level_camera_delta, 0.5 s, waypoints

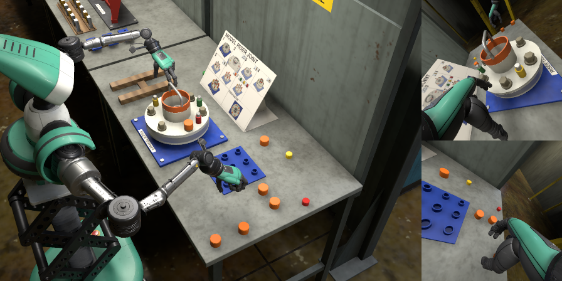R 64 1278 1058, 0 100 -1, 98 0 19, 51, tips 15 14 124, 23 79 125, 6 80 125, -10 40 66, -21 39 60. L -219 1243 1665, 2 100 -3, -74 3 67, 96, tips 15 12 123, 23 -106 124, 7 -106 125, -10 -40 66, -22 -39 60. Base. Camera 2220, 0 70 72, 100 1 0

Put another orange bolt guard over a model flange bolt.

R545545405499493500499t500500500i500500500m500501500r500500500l500500500 L500500500t501500500i500500500m500500500r500500500l500500500
